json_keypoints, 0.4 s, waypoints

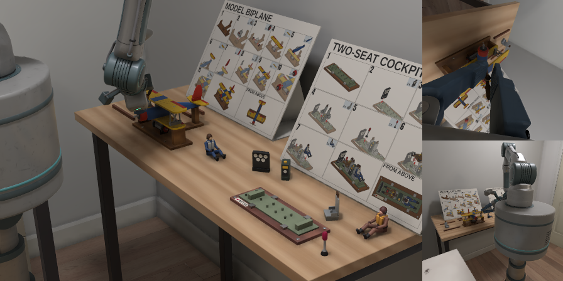R 413 -77 145, 65 56 -52, 27 47 84, 11. Base. Camera -704 -1334 726, 68 62 -39, 66 -75 -4
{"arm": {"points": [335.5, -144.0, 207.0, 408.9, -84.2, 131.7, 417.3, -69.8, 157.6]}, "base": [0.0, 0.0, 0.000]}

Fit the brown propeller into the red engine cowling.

{"arm": {"points": [319.6, -76.7, 162.6, 393.1, -19.8, 85.2, 394.3, -0.1, 106.3]}, "base": [0.2, -0.1, 0.000]}
